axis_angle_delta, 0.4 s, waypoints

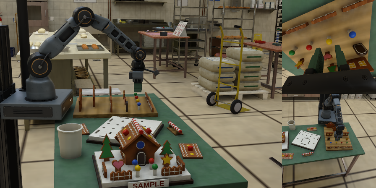R 536 149 114, 1 0 -100, -4 -100 0, 30. Base. Camera 551 -1713 559, 0 97 -25, 100 0 1

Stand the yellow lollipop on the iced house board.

position: -0.1 0.1 -3.2; rotation: 0.27 -0.15 -0.95 0.2
base: 0.0 0.0 0.0
